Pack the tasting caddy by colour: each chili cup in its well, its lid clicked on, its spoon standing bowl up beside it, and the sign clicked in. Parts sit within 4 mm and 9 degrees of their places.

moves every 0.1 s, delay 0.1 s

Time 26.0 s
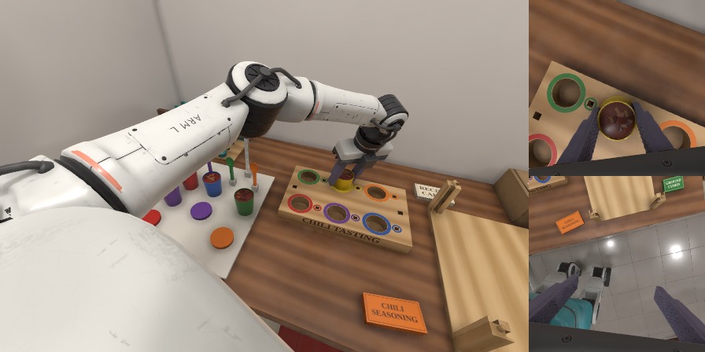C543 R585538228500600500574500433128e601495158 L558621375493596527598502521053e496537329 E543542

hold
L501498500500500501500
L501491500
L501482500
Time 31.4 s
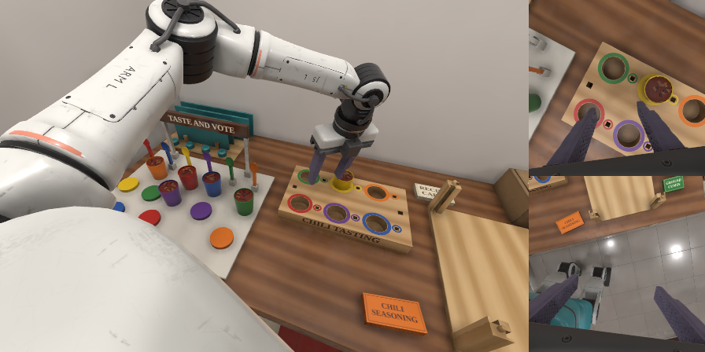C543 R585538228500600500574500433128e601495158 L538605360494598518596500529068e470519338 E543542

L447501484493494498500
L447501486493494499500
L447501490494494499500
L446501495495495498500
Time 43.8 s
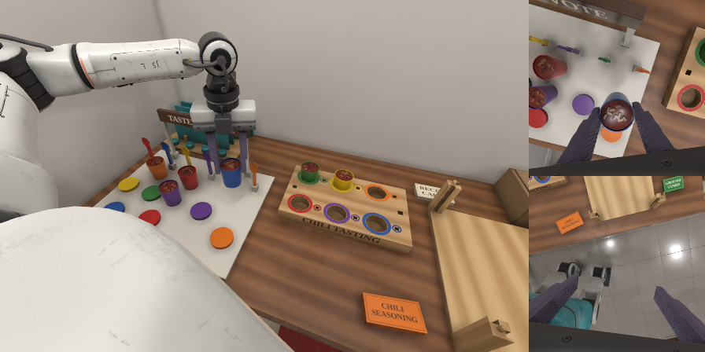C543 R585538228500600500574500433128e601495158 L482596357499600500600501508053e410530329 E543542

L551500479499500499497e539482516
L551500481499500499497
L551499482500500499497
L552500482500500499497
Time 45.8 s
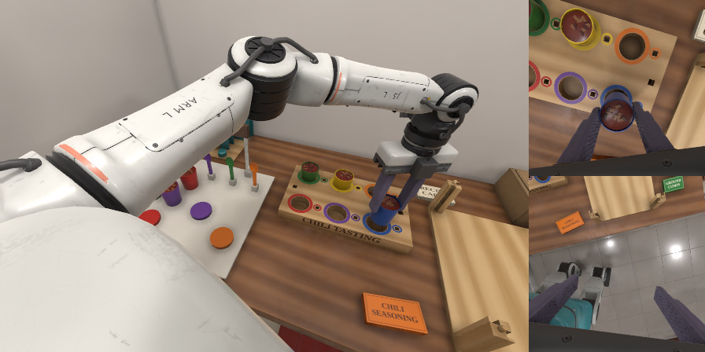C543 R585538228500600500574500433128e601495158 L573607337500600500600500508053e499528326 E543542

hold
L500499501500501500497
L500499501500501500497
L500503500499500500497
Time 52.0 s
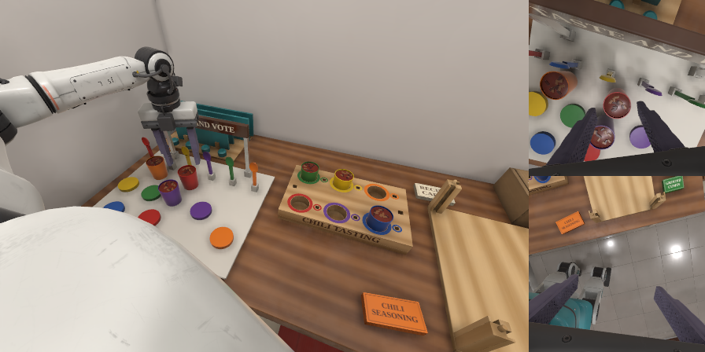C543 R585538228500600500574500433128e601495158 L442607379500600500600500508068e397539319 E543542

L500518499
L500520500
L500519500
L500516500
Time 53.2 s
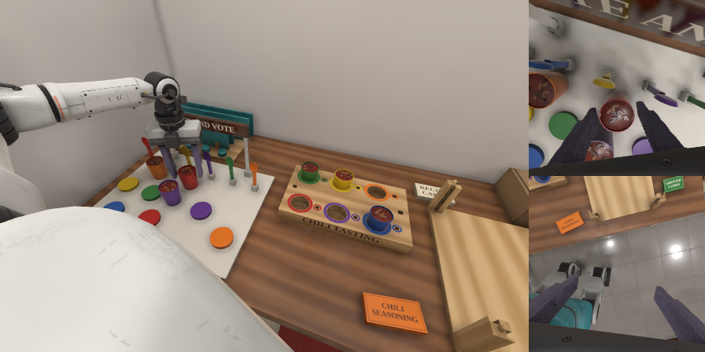C543 R585538228500600500574500433128e601495158 L442619379500600500600500508056e397540319 E543542

hold
hold
L500490500500500500497
L500479500500500500497
L503465498500500500497
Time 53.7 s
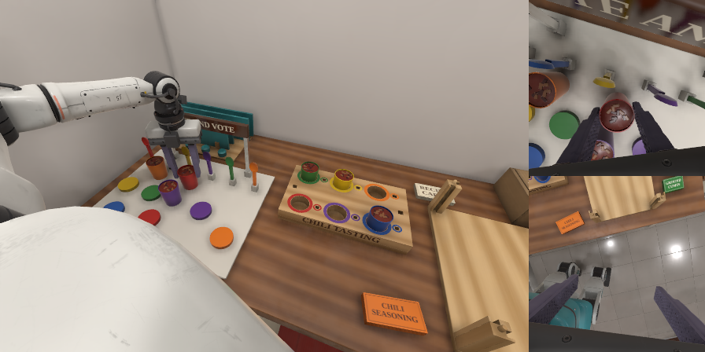C543 R585538228500600500574500433128e601495158 L442618379500600500600500508053e397540319 E543542

L507455494500500500497
L516457485500500500497
L525467476500500500497
L534482471500500500497
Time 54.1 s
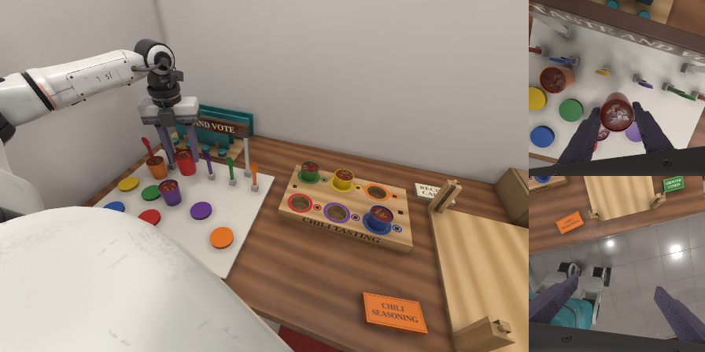C543 R585538228500600500574500433128e601495158 L445601375500600500600500508053e397539318 E543542

L541494471500500500497
L546500474499500500497
L549501477499500500497e521485518
L550500480499500500497e527482520
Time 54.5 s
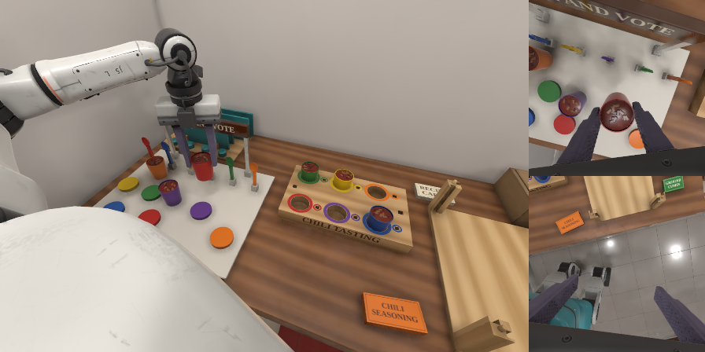C543 R585538228500600500574500433128e601495158 L462596363500600501600500508053e400537322 E543542

L550500483500500499497e532480521
L551499485500500499500e534483520
L551499486500500499497e540484520
L552500488e542485518
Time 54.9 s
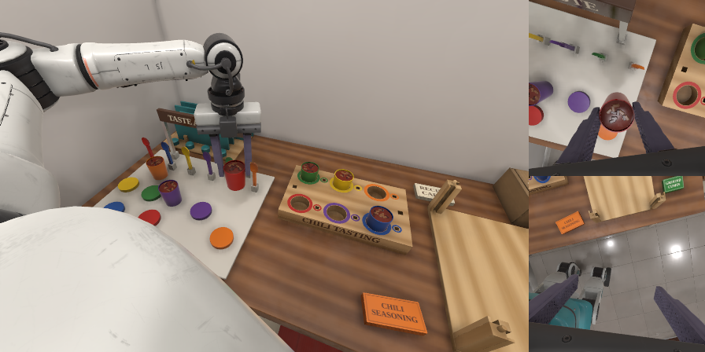C543 R585538228500600500574500432128e601495158 L485596355499600501600501508053e414529331 E543542

L553500490e546486516
L553500495
L552501500
L547510505500500499497
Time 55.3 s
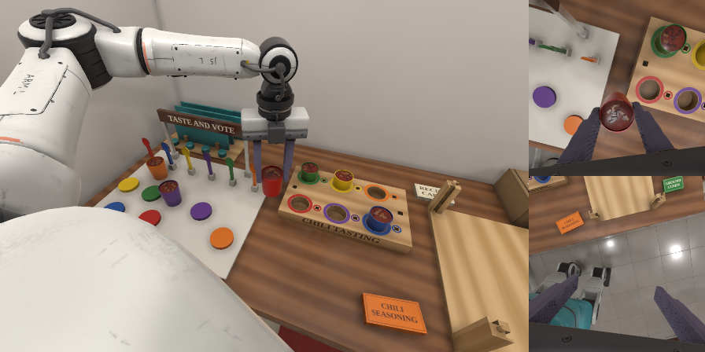C543 R585539228500600500574500433128e601495158 L511597351500600500600500508053e440522340 E543542

L540519507
L524523505
L509521503
L500512502
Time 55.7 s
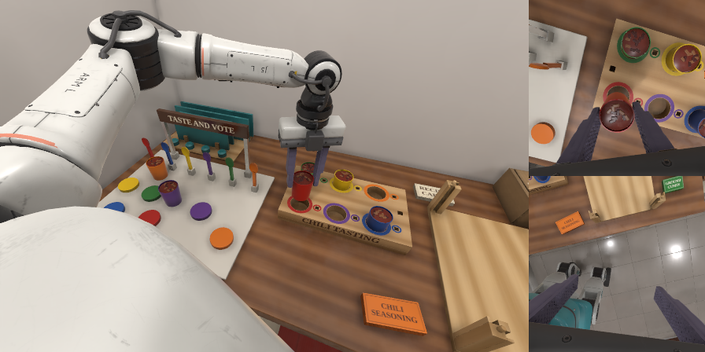C543 R585539228500600500574500433128e601495158 L525604353499600500600501508053e452525341 E543542

L499504501
L499500500500500500497
hold
hold
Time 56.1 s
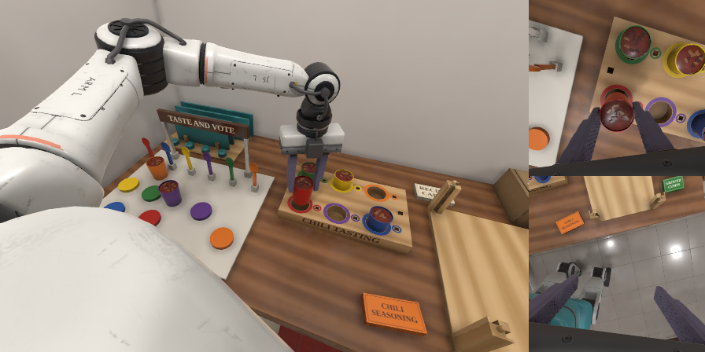C543 R585539228500600500574500433128e601495158 L525607354500600500600500508053e452526341 E543542

L500499500
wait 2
L500505501
L500511501
L500515501e502502500
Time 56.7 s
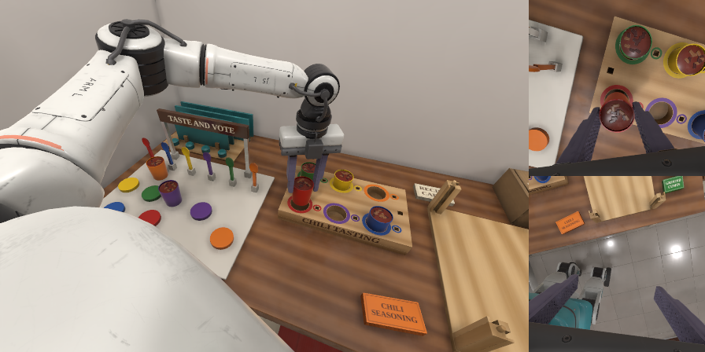C543 R585539228500600500574500433128e601495158 L525609354500600500600500508053e452526341 E543542

L500517500
L500515500
L499514500
L500510500500500500497
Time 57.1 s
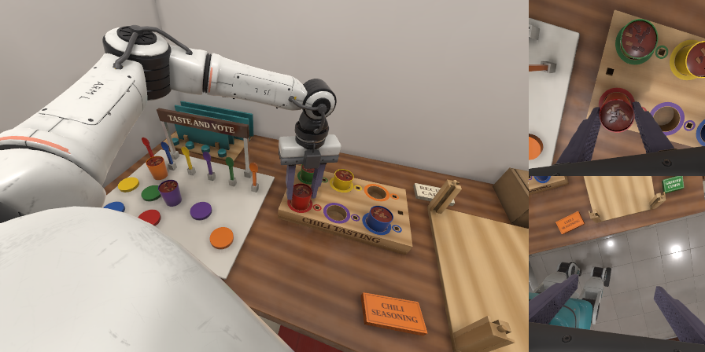C543 R585538228500600500574500433128e601495158 L525615354500600500600500508053e453528342 E543542

L500507500
L500503500500500500497
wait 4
L500501500500500500515
hold
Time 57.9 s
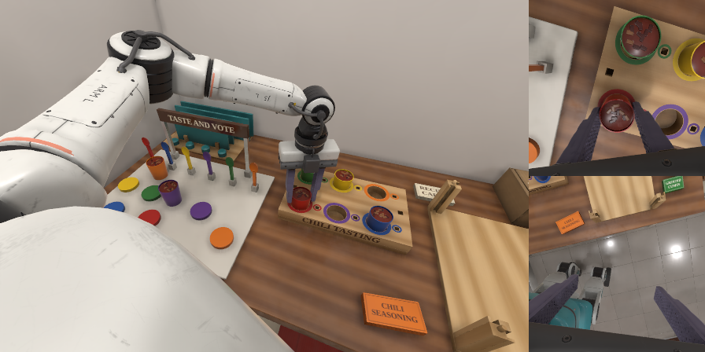C543 R585538228500600500574500433128e601495158 L525618354500600500600500508053e454530342 E543542

hold
hold
hold
hold
L500490500
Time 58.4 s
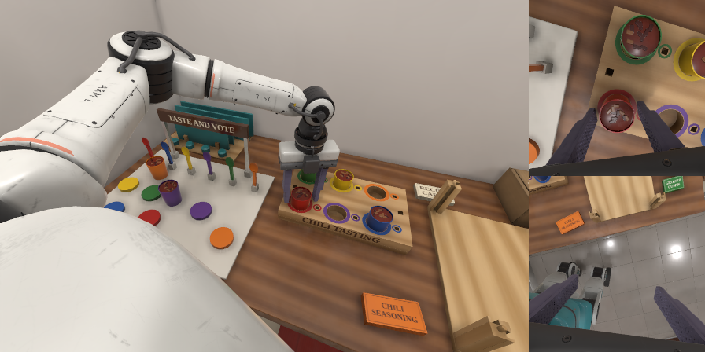C543 R585538228500600500574500433128e601495158 L525618354500600500600500508068e454530342 E543542

L498479499
L486473495500499500500
L470475489500497500500
L457484486500495500500
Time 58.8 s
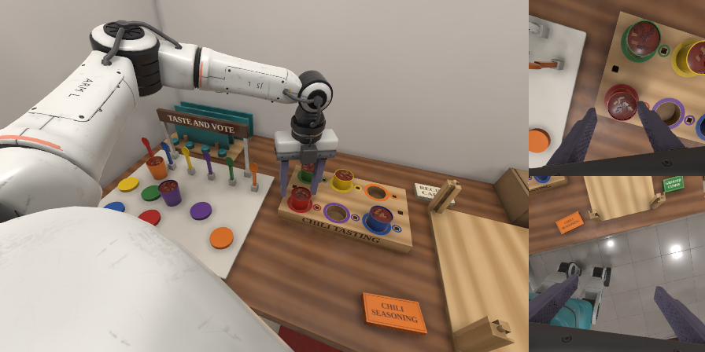C543 R585538228500600500574500433128e601495158 L521609352500600500600500509068e450527341 E543542

L450494487500494500500
L447499491499494501500
L445500495499493501500
L445500499499493501500
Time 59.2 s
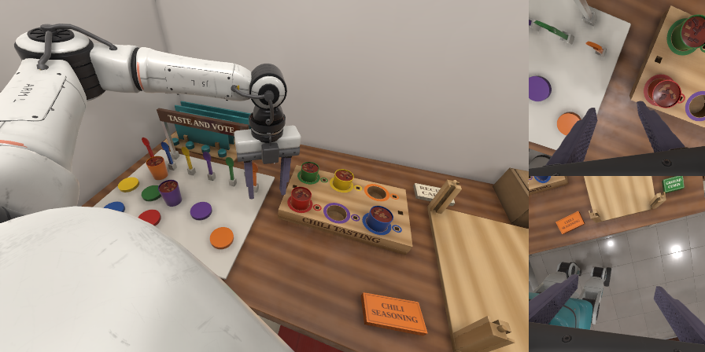C543 R585538228500600500574500433128e601495158 L499606348501600500598499518068e428527337 E543542

L445500502500493501500
L445499504500493501500
L446499506500492501500
L446500507500492501500
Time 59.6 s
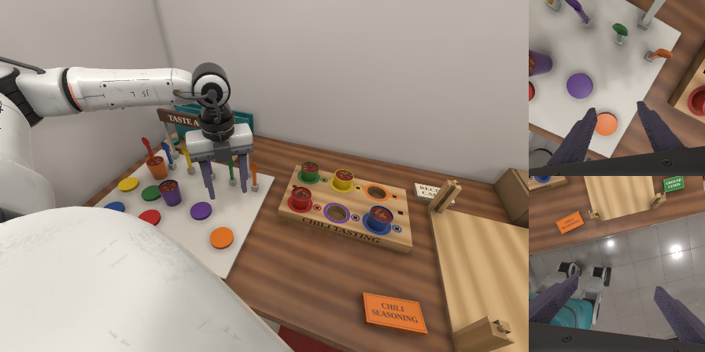C543 R585538228500600500574500433128e601495158 L475606349501600500596499529068e405535326 E543542

L446500509499493501500
L446499512499494501500e473521467
L448499516500494501500e480519472
L451500521500494501500e487514479
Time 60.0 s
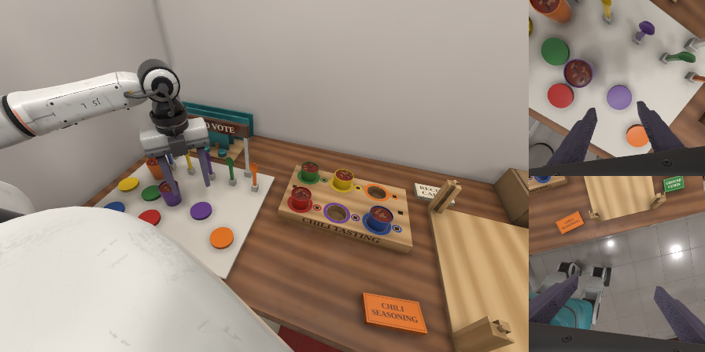C543 R585538228500600500574500433128e601495158 L448605354501600500592499540068e389546308 E543542

L455500524500495501500e493508487
L467503519500497501500
L481505513501498501500
L492503507
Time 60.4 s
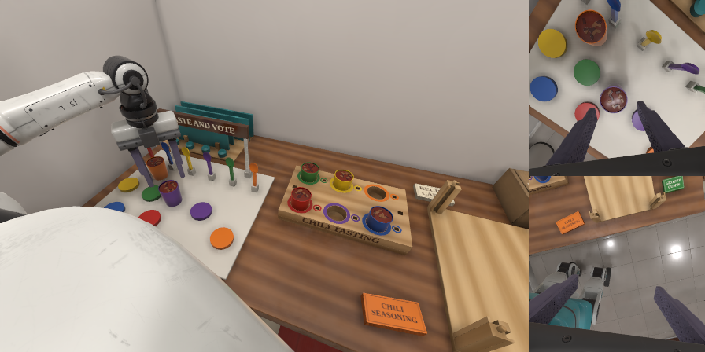C543 R585539228500600500574500433128e601495158 L434607361501600499589500545068e387549304 E543542

L498501502
hold
L500500500
L500501500
L500506500
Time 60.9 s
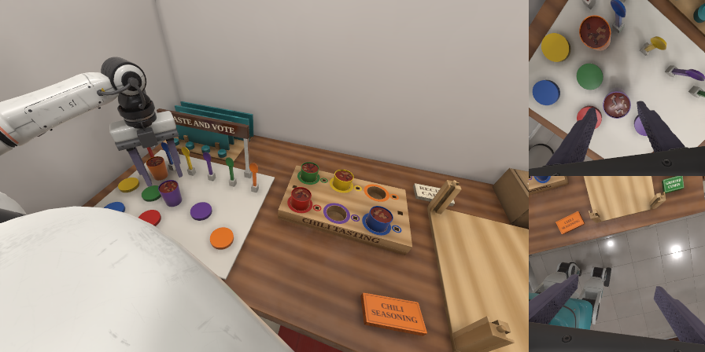C543 R585539228500600500574500433128e601495158 L433607362500600500589500545068e386549304 E543542

L501512499
L501518499
L500520500
L500519500
